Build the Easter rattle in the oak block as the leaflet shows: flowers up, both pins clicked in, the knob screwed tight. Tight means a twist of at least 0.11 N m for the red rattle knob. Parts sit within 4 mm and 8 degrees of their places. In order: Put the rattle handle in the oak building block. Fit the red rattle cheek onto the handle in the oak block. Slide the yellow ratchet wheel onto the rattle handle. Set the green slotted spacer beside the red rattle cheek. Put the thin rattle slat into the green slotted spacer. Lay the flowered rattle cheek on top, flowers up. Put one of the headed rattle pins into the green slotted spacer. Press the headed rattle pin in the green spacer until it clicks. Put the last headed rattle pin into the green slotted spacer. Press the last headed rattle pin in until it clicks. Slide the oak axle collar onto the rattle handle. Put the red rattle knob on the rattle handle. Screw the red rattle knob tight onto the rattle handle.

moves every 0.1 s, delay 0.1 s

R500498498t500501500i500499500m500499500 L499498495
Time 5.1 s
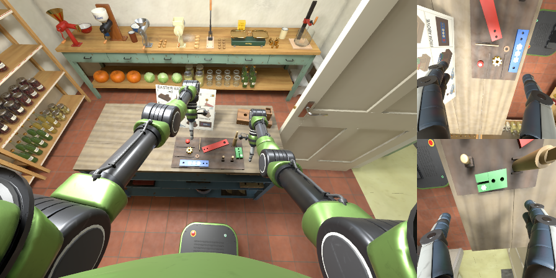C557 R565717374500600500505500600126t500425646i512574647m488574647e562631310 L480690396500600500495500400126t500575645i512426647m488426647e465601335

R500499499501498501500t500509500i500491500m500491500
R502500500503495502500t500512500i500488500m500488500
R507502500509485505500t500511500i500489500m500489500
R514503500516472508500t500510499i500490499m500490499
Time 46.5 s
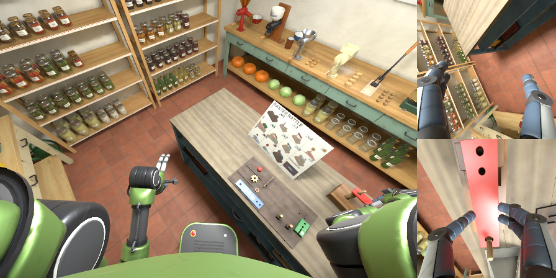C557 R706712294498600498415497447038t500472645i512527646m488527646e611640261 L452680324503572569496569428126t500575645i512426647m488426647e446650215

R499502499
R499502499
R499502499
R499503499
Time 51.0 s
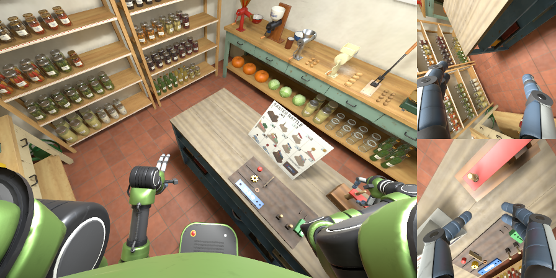C557 R679697303510599501505500400052t500465645i512534646m488534646e594650258 L452680324503572569496569428126t500575645i512426647m488426647e446650215

R442516518499438485500
R442516518498439484500
R442517517497439482500
R442517517496440481500
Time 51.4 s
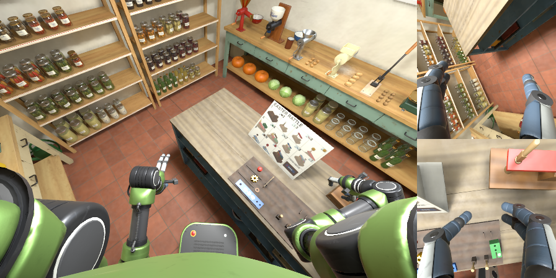C557 R661702309524596511567491427052t500465645i512534646m488534646e582654256 L452680324503572569496569428126t500575645i512426647m488426647e446650215

R442517517494440480500
R442516517493441480500
R442516518491441481500
R442516518489441482500
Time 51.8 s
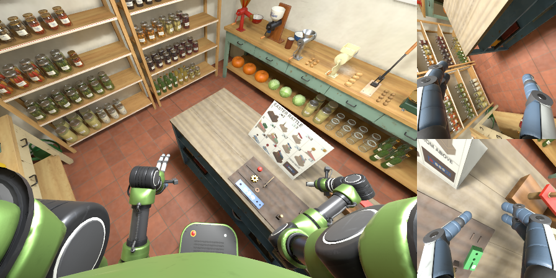C557 R643707315534591525594468485052t500465645i512534646m488534646e569657252 L452680324503572569496569428126t500575645i512426647m488426647e446650215

R442516518488440483500
R442517518486440483500
R443516518486440484500
R443516518485441484500
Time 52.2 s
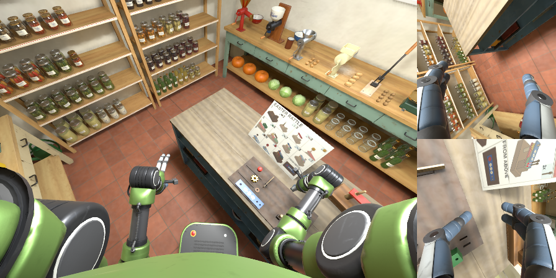C557 R624713322532588535573453550052t500465645i512534646m488534646e561657248 L452680324503572569496569428126t500575645i512426647m488426647e446650215

R444516518485441485500
R443516518484440486500
R444516518484440488500
R446515518481441490500
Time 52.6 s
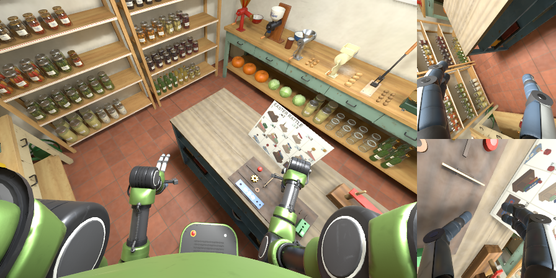C557 R605718328522590538515458589052t500465645i512534646m488534646e558658245 L452680324503572569496569428126t500575645i512426647m488426647e447650215

R448515518478443494500
R450514519474445497500
R452514519471446500500
R457515517473451502500
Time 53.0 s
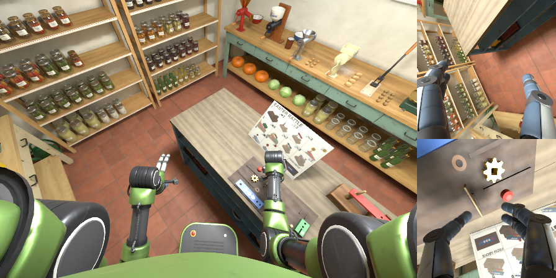C557 R588724334508597524453482587052t500465645i512534646m488534646e560657250 L452680324503572569496569428126t500575645i512426647m488426647e447650215

R464517513478460502500
R475516508485472502500
R486513504492484501500
R494508501497493501500
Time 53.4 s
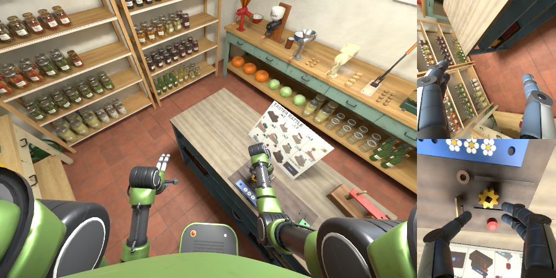C557 R577729337501600501421500561052t500465645i512534646m488534646e560656262 L452680324503572569496569428126t500575645i512426647m488426647e447650214

hold
hold
hold
hold
R500499499
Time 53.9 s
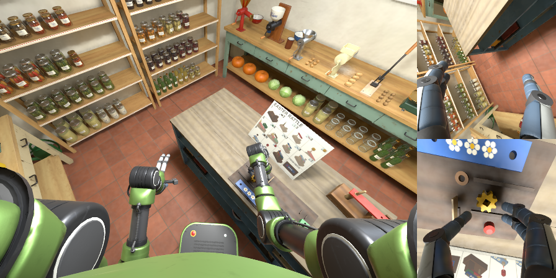C557 R576731338500600500418500558052t500465645i512534646m488534646e559656264 L452680324503572569496569428126t500575645i512426647m488426647e447650214

hold
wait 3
R501500499
hold
hold
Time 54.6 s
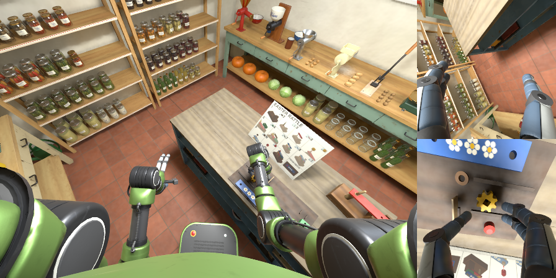C557 R576731338500600500418500558052t500465645i512534646m488534646e559656264 L452680324503572569496569428126t500575645i512426647m488426647e447650214

hold
R499501498500502500500
R498503497500505500500
R496508494500510500500
R495513493500515500500
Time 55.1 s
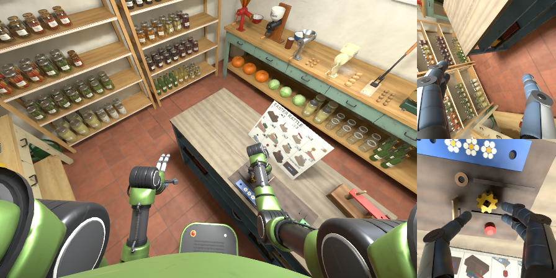C557 R576732337500600500420500560052t500465645i512534646m488534646e559656264 L452680324503572569496569428126t500575645i512426647m488426647e447650214

R495518494500514500500
R497520496500510500500
R498517497
R499512498
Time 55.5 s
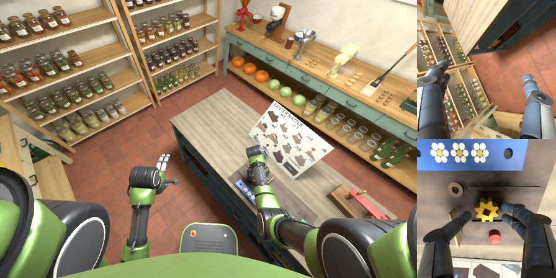C557 R574738336500600500429500571052t500465645i512534646m488534646e559655266 L452680324503572569496569428126t500575645i512426647m488426647e447650214

hold
hold
R500500499
hold
hold
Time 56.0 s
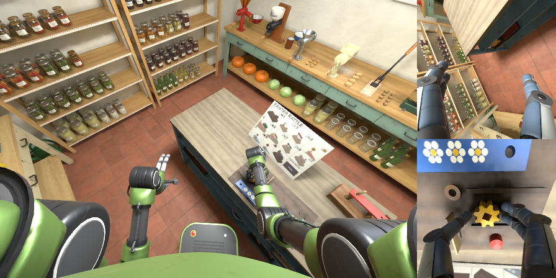C557 R574740336500600500430500571052t500465645i512534646m488534646e559655267 L452680324503572569496569428126t500575645i512426647m488426647e447650214

Rt500505500i500495500m500495500
hold
Rt500505500i500495500
Rt500505500i500495500m500496500
Rt500505500i500495500m500496500
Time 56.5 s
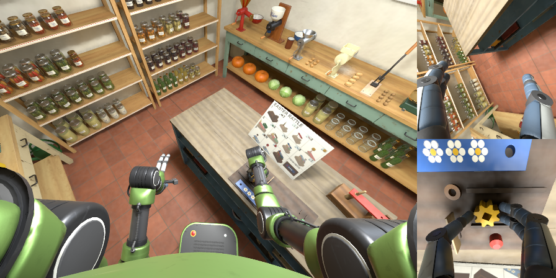C557 R574740336500600500430500571043t500470645i512530647m488530646e559655267 L452680324503572569496569428126t500575645i512426647m488426647e447650214

Rt500505500i500495500m500496500
Rt500500501i500499500m500496500
Rt500499500m500499500
Rt500506498i500495499m500497499
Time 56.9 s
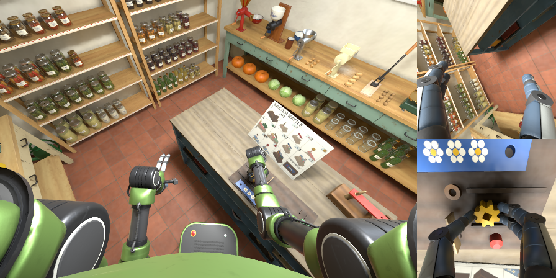C557 R574740336500600500430500571038t500472646i512527647m488526646e559655267 L452680324503572569496569428126t500575645i512426647m488426647e447650214

Rt500513496i500491498m500493499
Rt500517494i500488496m500490497
Rt500515495m500489497
Ri500487497
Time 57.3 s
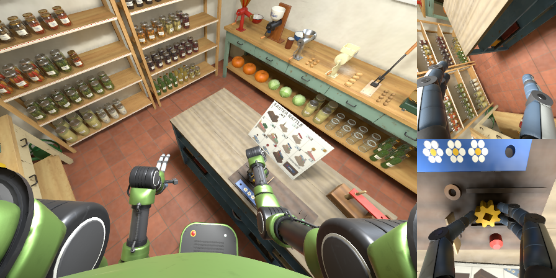C557 R574740336500600500430500571034t500475645i512527646m488526646e559655267 L452680324503572569496569428126t500575645i512426647m488426647e447650214

Rt500514496
Ri500487497
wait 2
R501497499501501500500
R503493498502503500500
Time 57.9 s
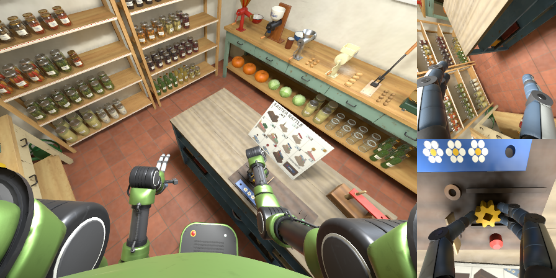C557 R574740336500600500430500571034t500475644i512527647m488526646e559655267 L452680324503572569496569428126t500575645i512426647m488426647e447650214

R512483495506513499500
R523475492512524499500
R536470489521537498500
R545471486527546499500
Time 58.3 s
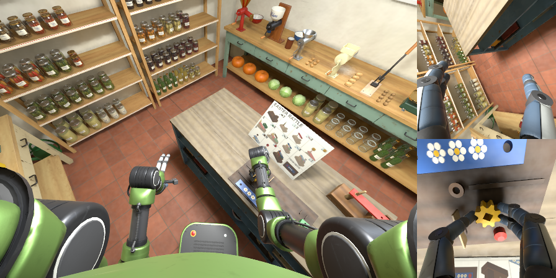C557 R577736335501600505439496579034t500475644i512527647m488526646e560656263 L452680324503572569496569428126t500575645i512426647m488426647e447650214

R552473484527553500500
R556476484524558503500
R559478484519561507500
R562479485515562510500
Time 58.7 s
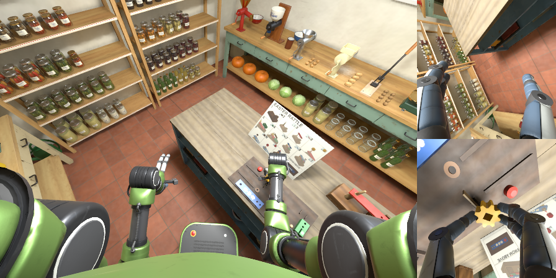C557 R593727332511594531489470595034t500475644i512527647m488526646e560657250 L452680324503572569496570428126t500575645i512426647m488426647e447650215

R563479485512562513500
R564478485511562515500
R564478484511562516500
R564478484511563516500
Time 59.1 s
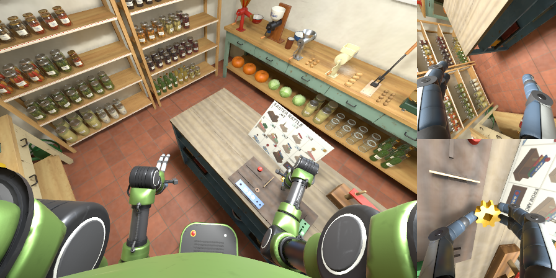C557 R614720327522591534556460572034t500475644i512527647m488526646e562657250 L452680324504572569496569428126t500575645i512426647m488426647e447650214

R564478484511563516500
R564478484510563516500
R564478485508562517500
R563478485506562519500
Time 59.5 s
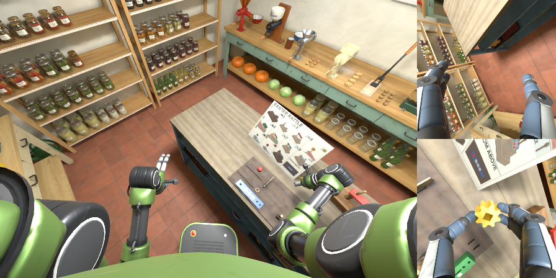C557 R635713322527592527594469511034t500475644i512527647m488526646e570656255 L452680324503572569496569428126t500575645i512426647m488426647e446650215

R563479486504562520500
R562479486502562520500
R562478486501563519500
R561478485500563517500
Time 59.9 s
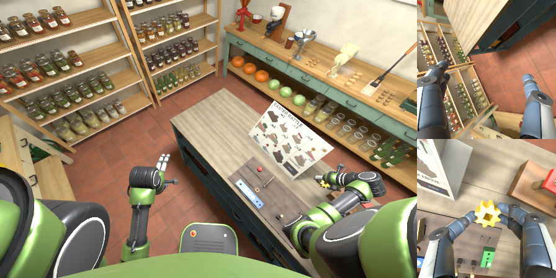C557 R656706318521597514583490444034t500475644i512527647m488526646e583653259 L452680324503572569496569428126t500575645i512426647m488426647e446650215

R561478485499564515500
R561478486498564514500
R562478486498564511500
R560480486498563508500
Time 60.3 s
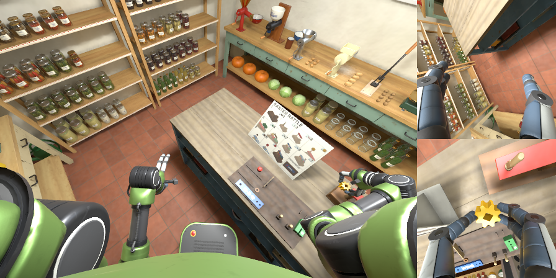C557 R676700313507600502526500403034t500475644i512527647m488526646e597648262 L452680324503572569496569428126t500575645i512426647m488426647e446650215

R553486487499556504500
R543493489499546501500t500513497i500486496m500488497
R528499493499530499500
R514502496499517499500
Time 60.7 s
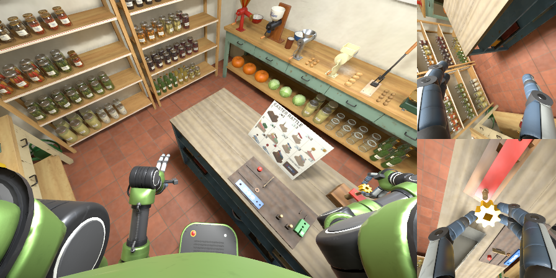C557 R694695309499600499462498408034t500475645i512527647m488526646e607642263 L452680324503572569496569428126t500575645i512426647m488426647e446650215

hold
R500501499
R499500499500500499500
hold
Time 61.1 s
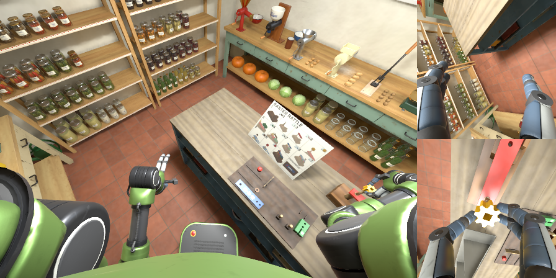C557 R698696308499600498448498414034t500474645i512526646m488526646e609641264 L452680324503572569496569428126t500575645i512426647m488426647e446650215

hold
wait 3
R497498500
hold
hold
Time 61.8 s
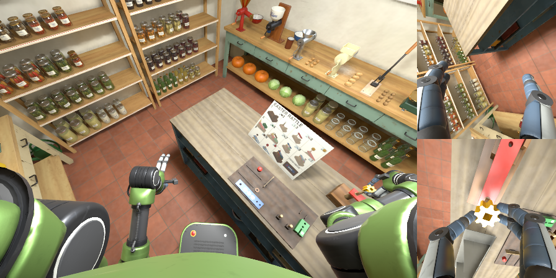C557 R698696308499600498448498414034t500474645i512526646m488526646e608641264 L452680324503572569496569428126t500575645i512426647m488426647e446650215

hold
hold
R499501499
R499503499500499500500
R499504499
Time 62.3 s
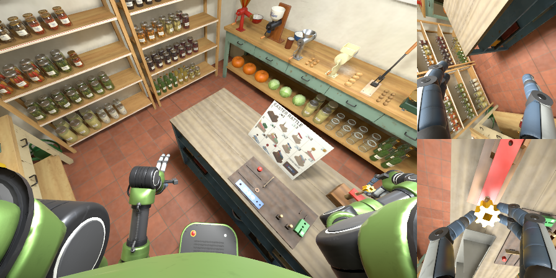C557 R698696308499600498449498414034t500474645i512526646m488525646e608641264 L452680324503572569496569428126t500575645i512426647m488426647e446650215

R499504499500498500500
R499503499
hold
hold
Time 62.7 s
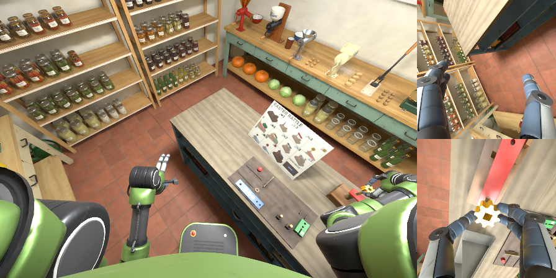C557 R698698308499600498450498413034t500474645i512526646m488525646e608641264 L452680324503572569496569428126t500575645i512426647m488426647e446650215

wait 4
R499499499
R499500499
R500501499
R499502499
R499502499
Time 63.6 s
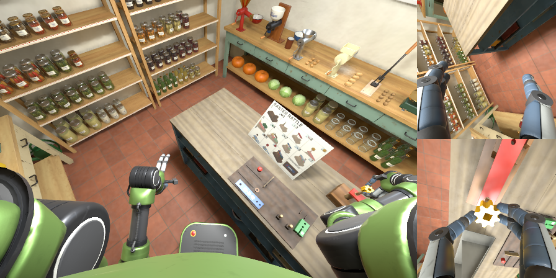C557 R698698308499600498450498413034t500474645i512526646m488525646e609641264 L452680324503572569496569428126t500575645i512426647m488426647e446650215

R499502499
R499503499
R499504499
R499505499
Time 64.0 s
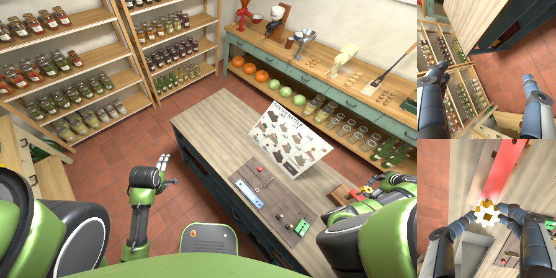C557 R698700308499600498450498413034t500474645i512526646m488525646e609641264 L452680324503572569496569428126t500575645i512426647m488426647e446650215

R499505499
R499506499
R499506499
R499506499
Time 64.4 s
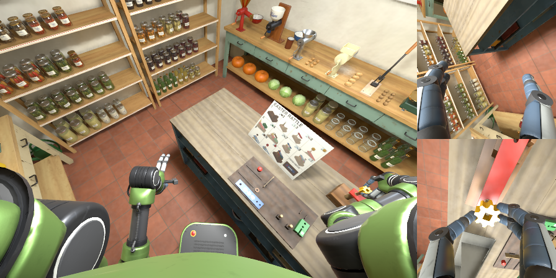C557 R698702308499600498450498413034t500474645i512526646m488525646e609641264 L452680324503572569496569428126t500575645i512426647m488426647e446650215

R499506499
R499506499
R499506499
R499505499
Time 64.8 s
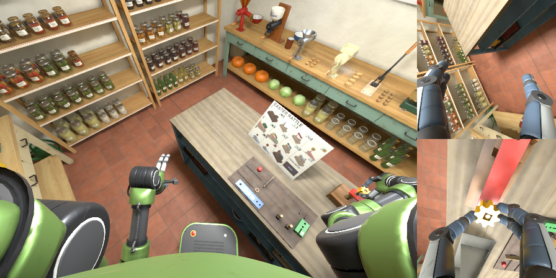C557 R698704308499600498450498413034t500474645i512526646m488525646e609641264 L452680324503572569496569428126t500575645i512426647m488426647e446650215

R499504499
R499503499
R499502499
R499502499
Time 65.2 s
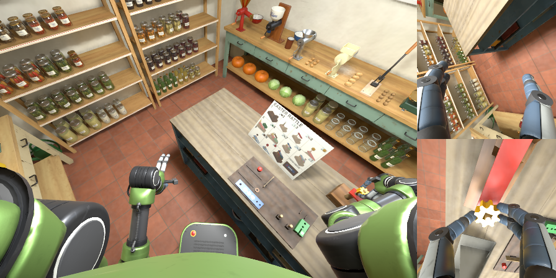C557 R698706308499600498450498413034t500474645i512526646m488525646e609640264 L452680324503572569496569428126t500575645i512426647m488426647e446650215

R499502499
R498504499
R499499499
hold
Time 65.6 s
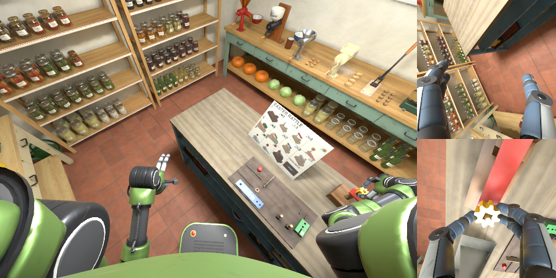C557 R699706308500600498450498413034t500474645i512526646m488525646e610640264 L452680324503572569496570428126t500575645i512426647m488426647e446650215

hold
hold
hold
hold
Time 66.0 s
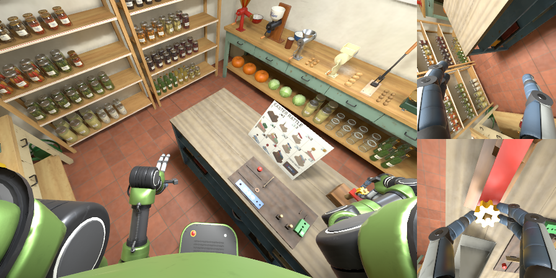C557 R698706308499600498450498413034t500474645i512526646m488525646e609640264 L452680324503572569496569428126t500575645i512426647m488426647e446650215

R498500500500496500500
R498500500500491500500
R498500500500487500500
R498500499500486500500
R499500499500486500500
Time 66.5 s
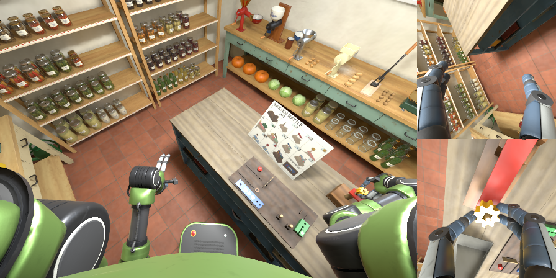C557 R698706308499600498457498410034t500474645i512526646m488525646e610640264 L452680324503572569496569428126t500575645i512426647m488426647e446650215

R499500498500487500500
R499500499500496500500
R499500499500505500500
R499500499500513500500
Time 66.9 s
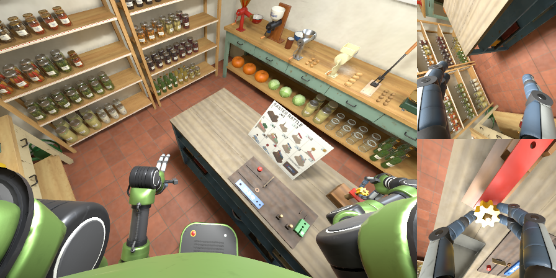C557 R698706308500600498470498405034t500474645i512526646m488525646e612638264 L452680324503572569496569428126t500575645i512426647m488426647e446650215

R499500499500516500500
R499500499500517500500
R499500499500517500500i500488497m500488496
R499500500500518500500
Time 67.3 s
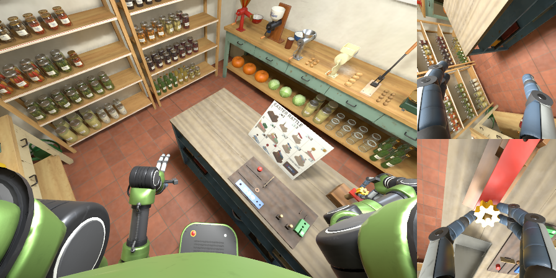C557 R698706308499600497455497411034t500474645i512526646m488525646e610640264 L452680324503572569496569428126t500575645i512426647m488426647e446650215

R500498500500518499500
R499499499500517499500
R499499499500515499500
R499499499500507499500t500509498i500492498m500492498
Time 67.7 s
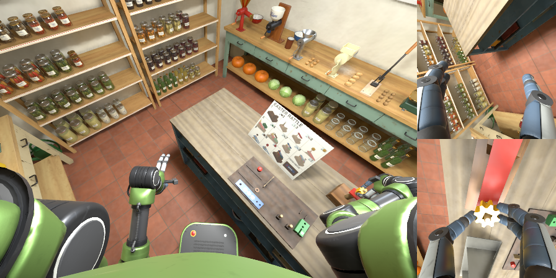C557 R698707308499600498438497421034t500474645i512526646m488525646e608641265 L452680324503572569496569428126t500575645i512426647m488426647e446650215

R499499500500498500500
R499499499500491500500
R499498499500487500500
R499498498500486500500
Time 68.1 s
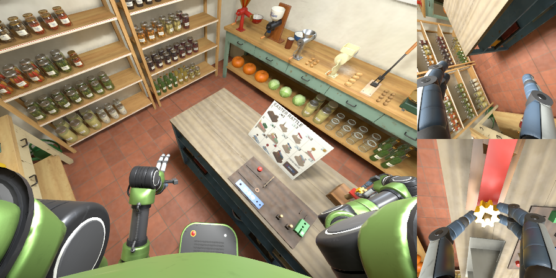C557 R698707308499600498436497423035t500473645i512526646m488525646e608641265 L452680324503572569496569428126t500575645i512426647m488426647e446650215

R499498499501486500500
R499499499501490500500
hold
hold
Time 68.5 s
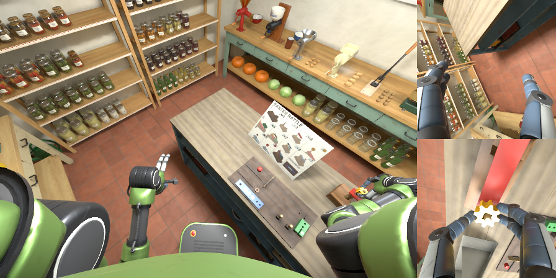C557 R698707308499600498449498414035t500473645i512526646m488525646e609640264 L452680324503572569496569428126t500575645i512426647m488426647e446650215

hold
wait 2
R499500499
R498502499
R498504499
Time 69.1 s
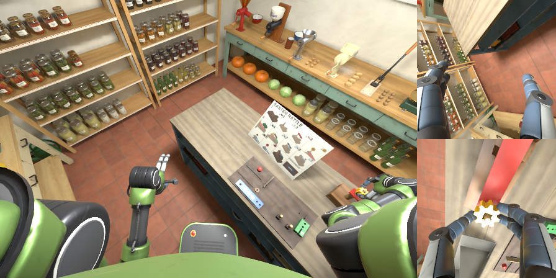C557 R698707308499600498450498413035t500473645i512526646m488525646e609640264 L452680324503572569496569428126t500575645i512426647m488426647e446650215

R499505499
R499505499
R499506499
R499506499
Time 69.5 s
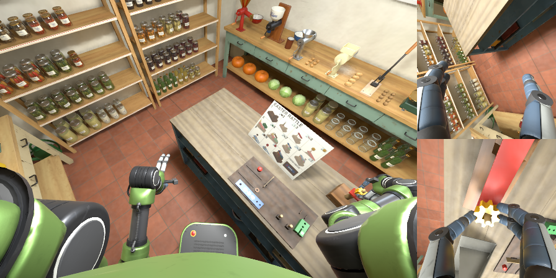C557 R698709308499600498450498413035t500473645i512526646m488525646e609640264 L452680324503572569496569428126t500575645i512426647m488426647e446650215

R499506499
R499506500
R499506499
R499506499
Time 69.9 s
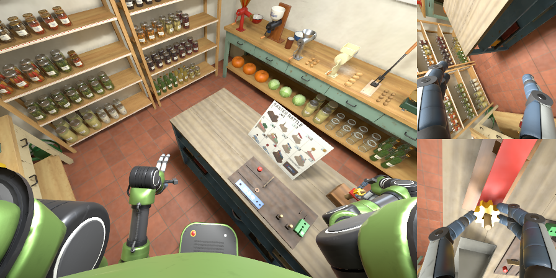C557 R698711308499600498450498413035t500473645i512526646m488525646e610640265 L452680324503572569496569428126t500575645i512426647m488426647e446650215

R499504499
hold
R499499499t500512497i500491498m500491498
Rt500513497i500490498
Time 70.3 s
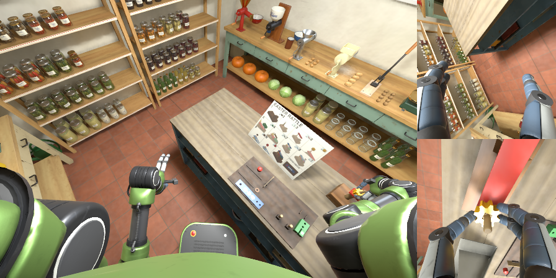C557 R699713308500600498450498413035t500473645i512526646m488525646e610640265 L452680324503572569496569428126t500575645i512426647m488426647e446650215

hold
Rm500490497
R498499499t500512497
hold
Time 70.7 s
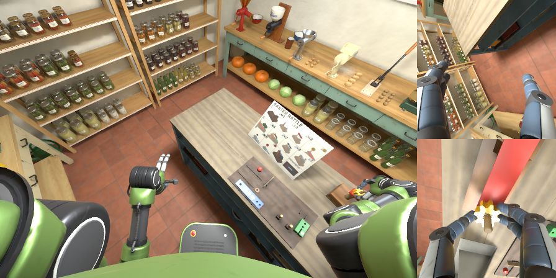C557 R699712308499600498450498413035t500474645i512526646m488526646e610639265 L452680324503572569496569428126t500575645i512426647m488426647e446650215

Rt500510497i500491498m500491498
Rt500504499i500496499m500496499
Rt500499500i500501500m500501500
Rt500498500i500502500m500502500
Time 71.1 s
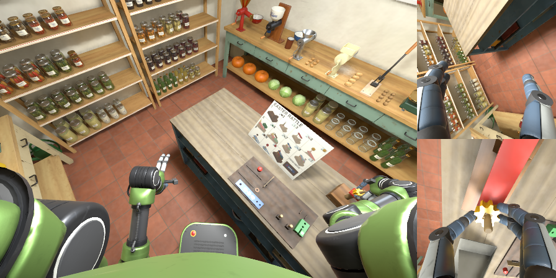C557 R698712308499600498450498413036t500473645i512526646m488526646e610640265 L452680324503572569496569428126t500575645i512426647m488426647e446650215

Rt500497500i500503500m500503500
Rt500496500i500504500m500504500
Rt500492500i500507500m500508500
R499498499m500506500
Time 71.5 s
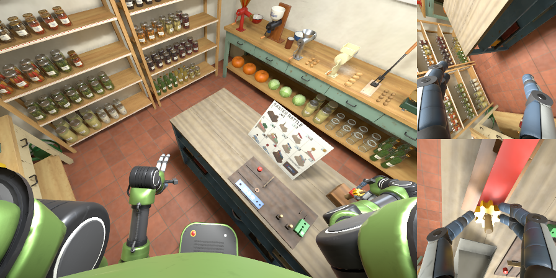C557 R698713308499600498450498413043t500469646i512530647m488529646e610640265 L452680324503572569496569428126t500575645i512426647m488426647e446650215

Ri500504500
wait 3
R499498500
R499496500
R499493499
